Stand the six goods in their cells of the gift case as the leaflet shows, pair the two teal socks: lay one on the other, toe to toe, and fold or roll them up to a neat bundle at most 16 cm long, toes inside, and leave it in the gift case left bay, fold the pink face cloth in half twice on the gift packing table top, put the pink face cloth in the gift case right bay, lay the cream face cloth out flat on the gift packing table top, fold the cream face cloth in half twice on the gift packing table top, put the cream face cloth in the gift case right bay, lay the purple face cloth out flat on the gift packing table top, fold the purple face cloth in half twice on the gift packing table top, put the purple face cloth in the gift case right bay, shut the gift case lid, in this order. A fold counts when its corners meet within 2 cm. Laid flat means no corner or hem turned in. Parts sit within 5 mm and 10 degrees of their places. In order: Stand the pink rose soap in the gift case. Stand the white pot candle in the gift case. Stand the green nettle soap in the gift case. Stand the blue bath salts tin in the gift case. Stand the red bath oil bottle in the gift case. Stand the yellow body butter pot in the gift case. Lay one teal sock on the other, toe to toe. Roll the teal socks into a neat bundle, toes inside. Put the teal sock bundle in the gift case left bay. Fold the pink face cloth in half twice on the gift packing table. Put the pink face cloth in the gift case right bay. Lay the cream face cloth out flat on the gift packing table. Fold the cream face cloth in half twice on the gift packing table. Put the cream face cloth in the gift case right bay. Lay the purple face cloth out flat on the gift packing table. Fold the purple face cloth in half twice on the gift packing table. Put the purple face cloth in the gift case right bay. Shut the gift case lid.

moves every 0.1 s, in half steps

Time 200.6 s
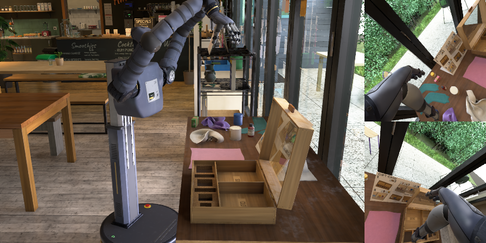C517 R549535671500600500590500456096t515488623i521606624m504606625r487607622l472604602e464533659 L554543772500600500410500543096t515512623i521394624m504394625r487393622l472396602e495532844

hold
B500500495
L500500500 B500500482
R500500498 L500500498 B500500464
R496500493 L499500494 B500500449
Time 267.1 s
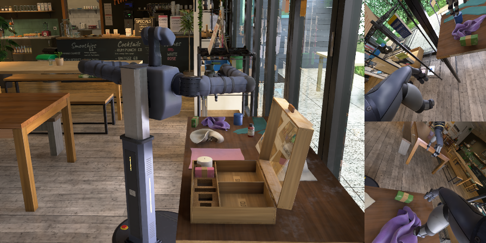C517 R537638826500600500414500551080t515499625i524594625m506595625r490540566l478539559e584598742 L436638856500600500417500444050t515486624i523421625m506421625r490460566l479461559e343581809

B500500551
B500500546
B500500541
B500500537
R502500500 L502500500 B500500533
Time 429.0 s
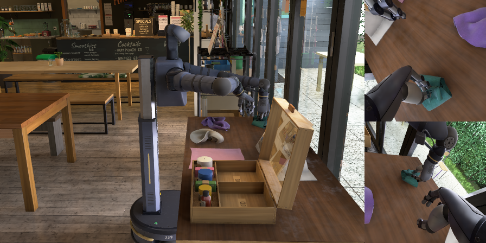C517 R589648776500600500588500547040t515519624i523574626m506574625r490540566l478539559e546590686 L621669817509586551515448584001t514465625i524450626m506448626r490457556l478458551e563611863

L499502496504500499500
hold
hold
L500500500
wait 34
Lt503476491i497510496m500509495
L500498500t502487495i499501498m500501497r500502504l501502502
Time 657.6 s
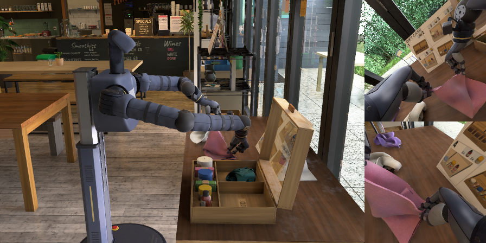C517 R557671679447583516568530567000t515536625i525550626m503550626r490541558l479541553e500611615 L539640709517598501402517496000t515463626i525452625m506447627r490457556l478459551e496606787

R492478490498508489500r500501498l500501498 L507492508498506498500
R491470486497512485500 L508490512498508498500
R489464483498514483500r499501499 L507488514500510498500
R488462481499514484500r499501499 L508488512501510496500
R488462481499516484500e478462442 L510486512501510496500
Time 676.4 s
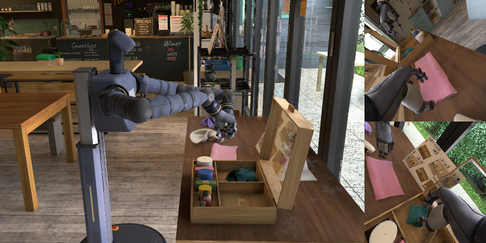C517 R544633625500600500589500546027t515526624i523568625m506567625r490540566l478540559e461584562 L553664719500600494512506599056t515489624i524418625m506417625r490460566l478461559e493618787

L497538497496502501500
L497542497496502501500
L497542497496500501500e495516497
L497542497496500499500
L498538500498500500500
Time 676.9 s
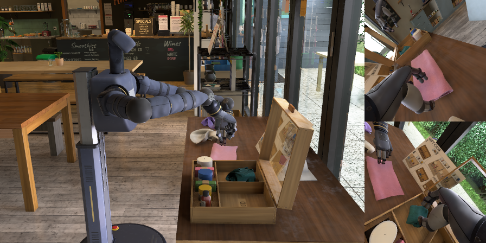C517 R544633625500600500589500546027t515526624i523568625m506567625r490540566l478540559e461584562 L552675718499599490513510599056t515489624i524418625m506417625r490460566l478461559e492623786

L500530500
L500520500
L500514500
hold
hold
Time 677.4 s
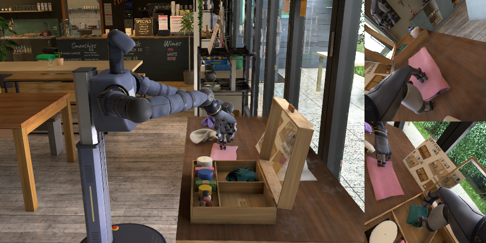C517 R544633625500600500589500546027t515526624i523568625m506567625r490540566l478540559e461584562 L552679718499599490513510599056t515489624i524418625m506418625r490460566l478461559e492625784

hold
L500504498498500500500t500495500i500504500m500504500
L499504496t500494500i500505500m500505500
L499504496496500501500t499494500i500505500m500505500
L499504494t500495500i500505500m500505500
L499504494496500501500t500496500i500505500m500505500
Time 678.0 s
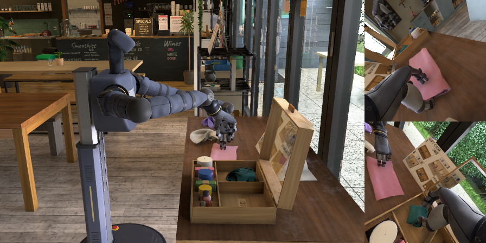C517 R544633625500600500589500546027t515526624i523568625m506567625r490540566l478540559e461584562 L552679717499599488513512598048t515486625i524423625m506423625r490460566l478461559e491626784

L497504493496500501500t500496500i500505500m500505500
L497504493496500501500t500495500i500505500m500505500
L497504493496500501500i500505500m500505500
L497504493494500501500t500495500i500505500m500505500
L498504491494500501500t500495500i500505500m500505500
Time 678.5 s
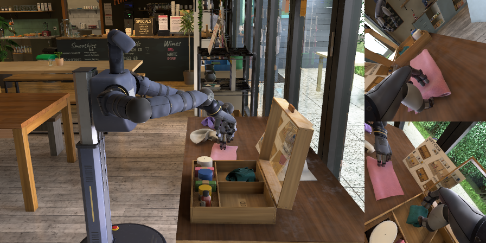C517 R544633625500600500589500546027t515526624i523568625m506567625r490540566l478540559e461584562 L552679716498599484513516598038t515483625i524430625m506430625r490460566l478461559e491627784

L499504494494500501500t500494500i500505500m500505500
L499504494494500501500t500494500i500505500m500505500
L497504493493500503500t500494500i500505500m500505500
L497504493491500502500t500494500i500505500m500505500
L499504494491502502500t500494500i500505500m500505500
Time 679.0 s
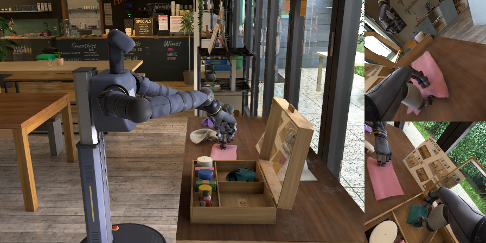C517 R544633625500600500589500546027t515526624i523568625m506567625r490540566l478540559e461584562 L552679714498598480512521597025t515477625i524437625m506437625r490460566l478461559e491628784

L499504494489500502500t500494500i500505500m500505500
L497504493487500501500t500494500i500505500m500505500
L498504498487500501500t500494500i500505500m500506500
Lt500493500i499506500m500506500
L498504498496500501500t500493499i499506499m500506499
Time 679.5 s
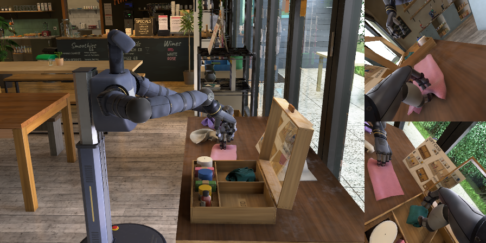C517 R544633625500600500589500546027t515526624i523568625m506567625r490540566l478540559e461584562 L552679713496595470512530595012t515470625i524443626m506444626r490460566l478461559e490631783

L498504498t500492499i499507499m500507499
Lt500496499i500508499m500508499
hold
Lt500489497i498505498m499505497
Lt501480495i497508497m499508495r500500498l501500498
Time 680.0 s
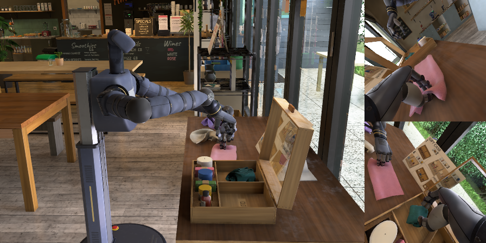C517 R544633625500600500589500546027t515526624i523568625m506567625r490540566l478540559e461584562 L552678712496595469512531594009t516472626i525448626m507448627r490460566l478461559e490631783

Lt502472491i496511495m499511493r500500497
L498500498502500500500t502472491m499512493l501500497
L497496493504500501500r500500497
L498488491504500499500r500500497l501500497
L498484489506500499500
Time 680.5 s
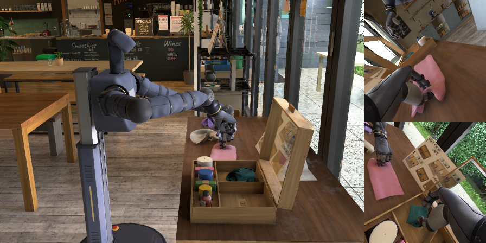C517 R544633625500600500589500546027t515526624i523568625m506567625r490540566l478540559e461584562 L551678711496596471512529595006t516468625i525447626m507448626r490460562l479461556e490630783

L499478485508500500500r500500497l500500498e510478502
L498474481509500498500i496513495r500499497l500500498
L497478485509500498500l500500498
L498484489506500499500r500499498l500499498
L500488492r500499498
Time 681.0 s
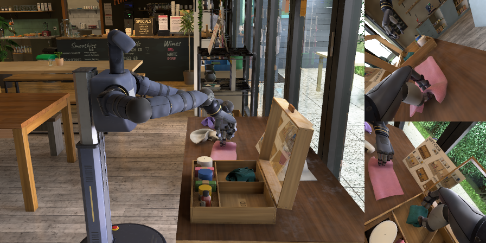C517 R544633625500600500589500546027t515526624i523568625m506567625r490540566l478540559e461584562 L551672708497598479513522597006t515468625i524447626m507448626r490459558l479460553e492625783

L499492494502500500500l500499499
L498496498r500499499l500499499
Lr500499499
Ll500499499
Lr499499499
L500500500
L501496496502500498500
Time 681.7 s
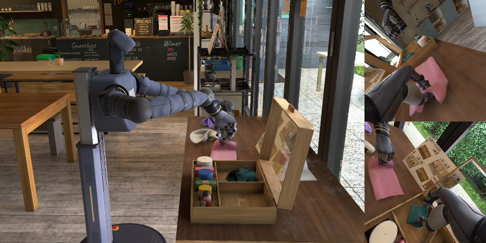C517 R544633625500600500589500546027t515526624i523568625m506567625r490540566l478540559e461584562 L551671707497598479513521597006t515468625i524447626m507448626r490458556l478458551e493625783

L500490490504500499500r500499500
L500484482506500499500
L499482477509500498500
L498478471511500498500
L499478467513500499500
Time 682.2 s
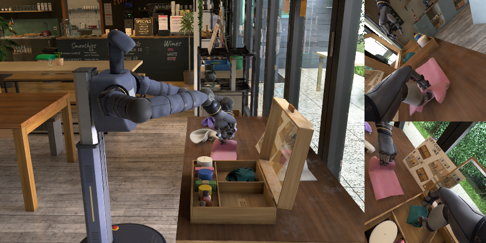C517 R544633625500600500589500546027t515526624i523568625m506567625r490540566l478540559e461584562 L551667703498599486513514598006t515469626i524448626m507448626r490457556l478458551e495622780

L500478463513500499500
L498484463513500499500
L499488467511500498500
L500490473509500498500
L499494484506500499500
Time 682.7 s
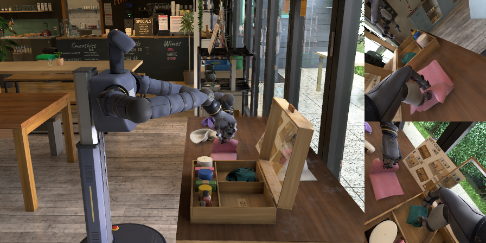C517 R544633625500600500589500546027t515526624i523568625m506567625r490540566l478540559e461584562 L551663694500600497513503599006t515469626i523448626m507449626r490457556l478458551e500617773

L500496490
L501498496
hold
hold
L499500494502500498500
L499500487504500499500
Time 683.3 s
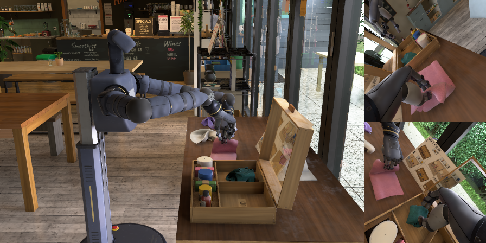C517 R544633625500600500589500546027t515526624i523568625m506567625r490540566l478540559e461584562 L551663692500600499513501599006t515469626i523448626m507449626r490457556l478458551e501617771

L498500479508502500500
L498502473511502498500e512484474
L497502465511502498500e513484466
L498502463513502499500e515484458
L498504461515502497500
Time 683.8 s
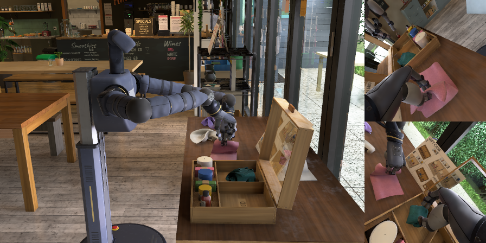C517 R544633625500600500589500546027t515526624i523568625m506567625r490540566l478540559e461584562 L550663685501600508515492599006t515469626i523448626m507449625r490457556l478458551e504613763

L500502461513502497500
L497504465513502497500
L497508469515502497500
L499508469515502497500
R500500500 L499510469513502497500
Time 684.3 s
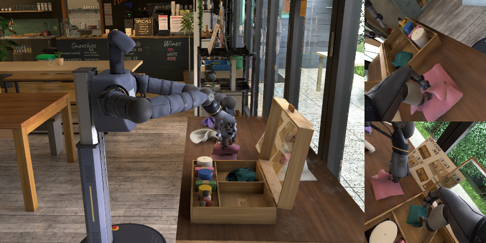C517 R544633625500600500589500546027t515526624i523568625m506567625r490540566l478540559e461584562 L550665676504598521516479596005t515469626i523448626m507449625r490457556l478458551e507610750

L498510471513502497500
L498512473513502497500
L498512473513502497500
L497514475515502497500
L497518477515502499500
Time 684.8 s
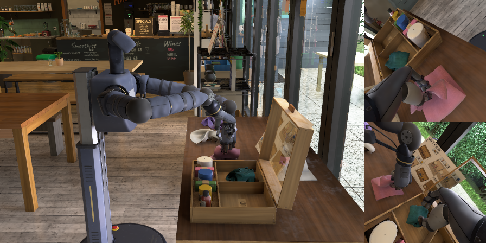C517 R544633625500600500589500546027t515526624i523568625m506567625r490540566l478540559e461584562 L549668669507594533517466592005t515470626i523449626m507450625r490457556l478458551e507609737

L498520481513500499500
L499518485511500496500
L498514489511502496500
L500508492
L499506494504500499500
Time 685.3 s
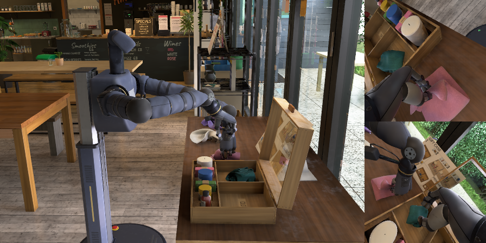C517 R544633625500600500589500546027t515526624i523568625m506567625r490540566l478540559e461584562 L549672665509590542517457589005t515470626i523449626m507450625r490457556l478458551e505609727

hold
hold
hold
hold
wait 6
L500496502
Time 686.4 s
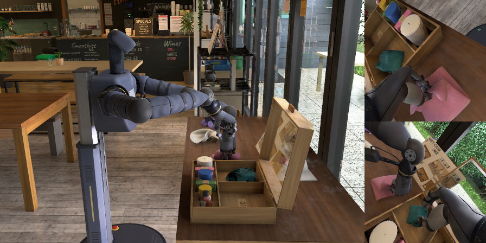C517 R544633625500600500589500546027t515526624i523568625m506567625r490540566l478540559e461584562 L549673665509590543517456588005t515470626i523449626m507450625r490457556l478458551e505609726

L499494504498500502500
L499488506498502502500
L496486507498504502500
L493486505496504499500
L492490500496504499500
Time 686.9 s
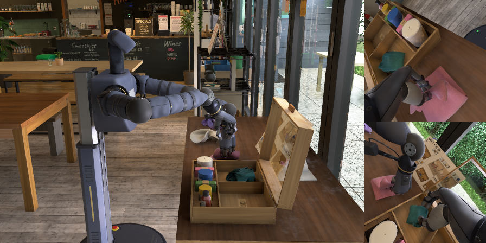C517 R544633625500600500589500546027t515526624i523568625m506567625r490540566l478540559e461584562 L548670666509591541519458589005t515470626i523449626m507450625r490457556l478458551e506608730

L491498492500506500500
L493508486504504501500
L495514487504502501500e494500478
L496514489504502499500e496496481
L499510494
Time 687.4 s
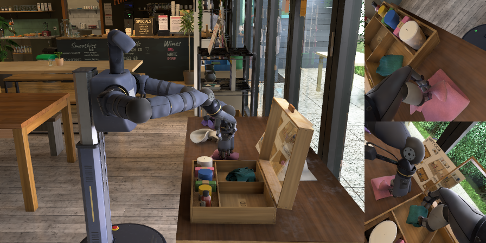C517 R544633625500600500589500546027t515526624i523568625m506567625r490540566l478540559e461584562 L547672663511590542522457587005t515470626i523449626m507450625r490457556l478458551e505608727

L499506496
hold
hold
hold
L500498502
L499494504
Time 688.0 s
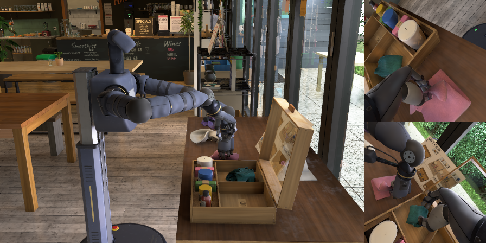C517 R544633625500600500589500546027t515526624i523568625m506567625r490540566l478540559e461584562 L547672663511590542522456587005t515470626i523449626m507450625r490457556l478458551e505609726

L500488508498500502500
L500486510496500501500
L501486515496498501500
L501488516
L500498510500498500500
